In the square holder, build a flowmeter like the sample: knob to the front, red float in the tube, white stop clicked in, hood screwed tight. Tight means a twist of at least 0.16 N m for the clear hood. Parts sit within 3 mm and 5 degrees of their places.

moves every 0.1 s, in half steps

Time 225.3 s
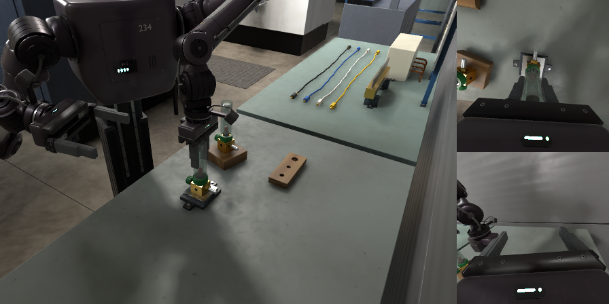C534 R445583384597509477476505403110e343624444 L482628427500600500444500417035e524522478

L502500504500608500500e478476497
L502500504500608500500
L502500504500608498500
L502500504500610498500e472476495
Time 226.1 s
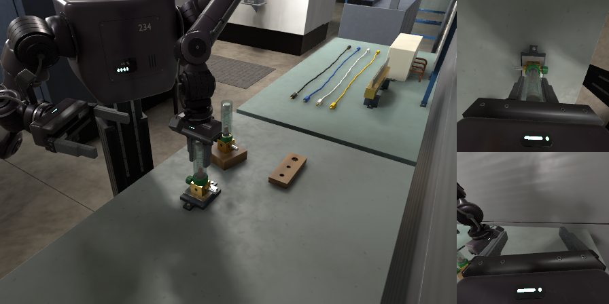C534 R445582384597509477476505403110e343624445 L482629427500600500424500564035e514512478

L502502502500608500500
L502502502500608500500e498502498
L502502502500604500500e508508496
L502502502500584500500e510510496
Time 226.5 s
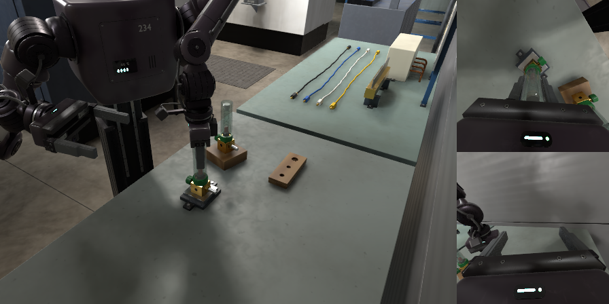C534 R445583384597509477476505403110e343624444 L482629427500600500485500599035e514512478

L502500502500560500500
L502500502500534500500
hold
hold
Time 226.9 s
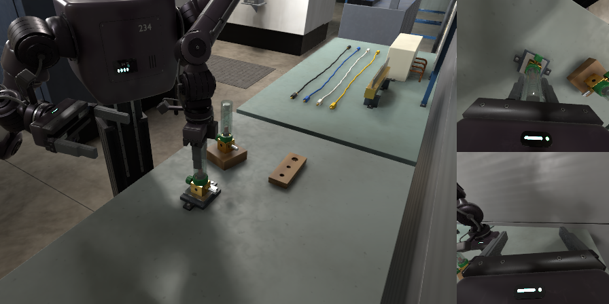C534 R445582384597509477476505403110e343624444 L482629427500600500522500598035e514512478

L500500504500502500519
hold
hold
hold
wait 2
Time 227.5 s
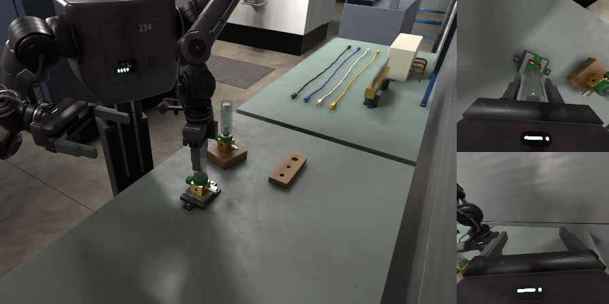C534 R445582384597509477476505403110e343624444 L482629427500600500523500597054e514512478

L500496502
L500482502
L500462502500500500503
L500438504
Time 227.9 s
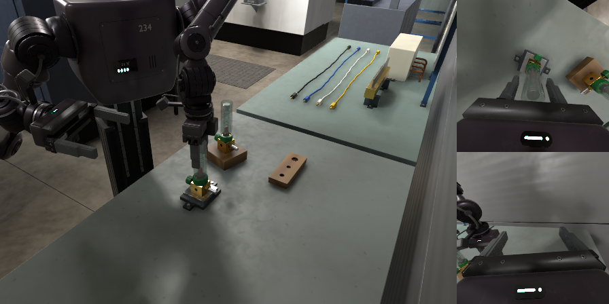C534 R445583384597509477476505403110e343624444 L482625427500600500523500597057e514510480

L500418504500500500504
L502410512498500500500
L499416522494500500506
L497434542484500500500
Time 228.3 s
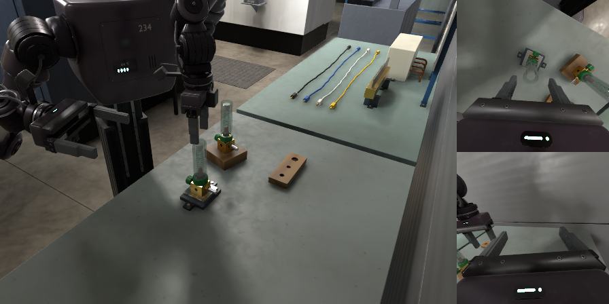C534 R445582384597509477476505403110e343624444 L482606429500600498523502597067e513502493

L495456556476500497503e544502587
L497474550478500497500e550520563
L499484534486500500500e539522537
L500494516494500500500e520514517
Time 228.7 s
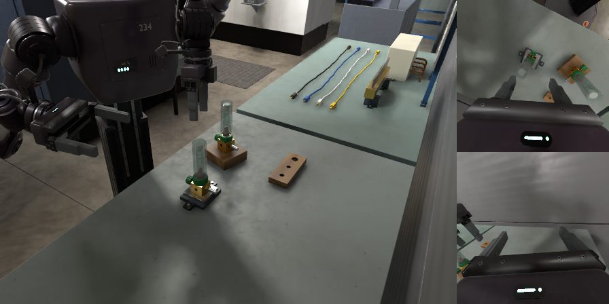C534 R445582385597509477476504403110e343624444 L481599439501598482523517596070e523504508

Le506506502
L498500502
hold
hold
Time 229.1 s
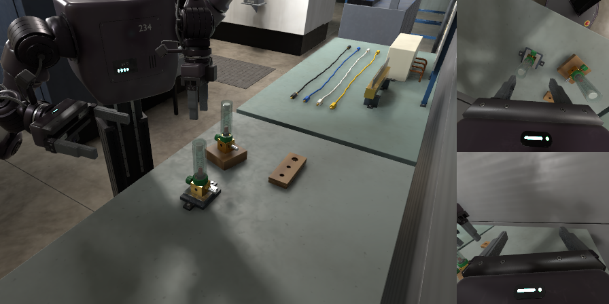C534 R445583384597509477476505403110e343624444 L481599439502598482523517596070e524505509

hold
hold
L500500504
hold
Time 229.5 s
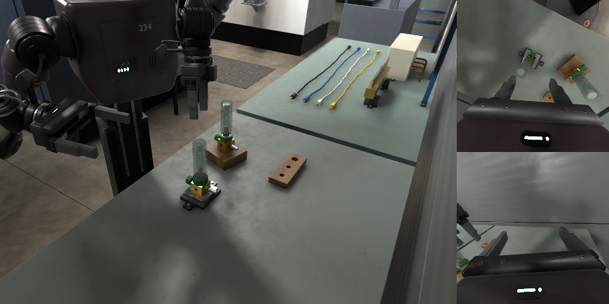C534 R445582384597509477476505403110e343624444 L481599439502598482523517596070e524505509

hold
hold
hold
L500498502
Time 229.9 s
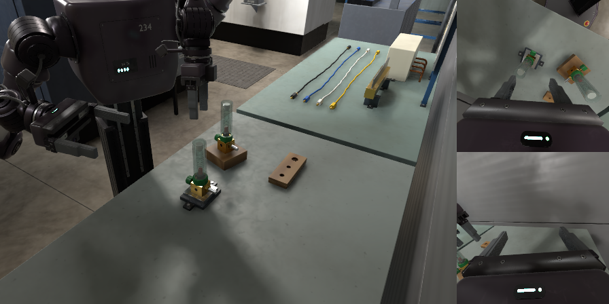C534 R445582384597509477476505403110e343624444 L481599439502598482523517596070e524505509

hold
hold
hold
hold
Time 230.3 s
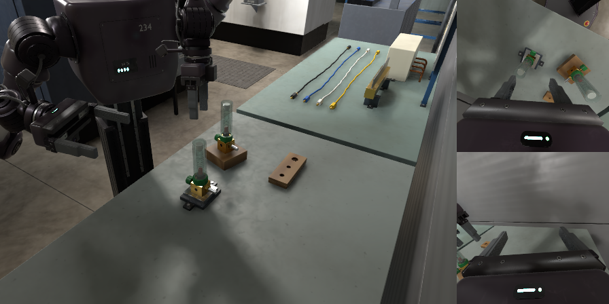C534 R445582384597509477476505403110e343624444 L481599439502598482523517596070e524505509

done
